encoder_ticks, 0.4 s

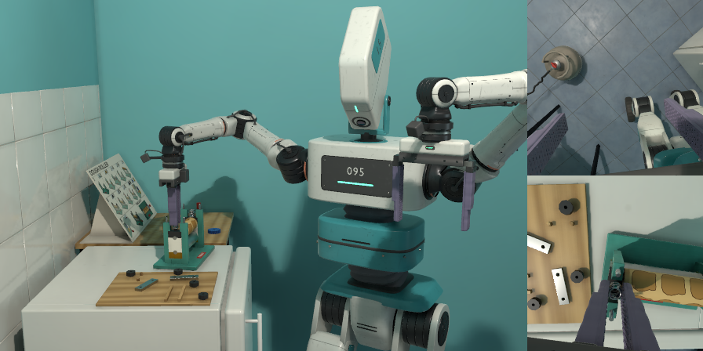R joints 55 122 -56 112 -73 87 61, 229 -560 154, 0 0 -100, -92 -40 0, 16. L joints -12 137 35 111 -41 88 -141, 353 263 299, 0 0 -100, 0 -100 0, 128. Torso joints 354. Base. Camera 1494 613 607, -82 -55 -18, -55 83 -1
2678,3438,1410,3323,1223,3033,2744,16,1916,3606,2451,3306,1576,3044,449,128,354,0,0,2048

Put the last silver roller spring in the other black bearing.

2677,3437,1397,3328,1216,3019,2747,0,1916,3606,2451,3306,1576,3044,449,128,354,0,0,2048
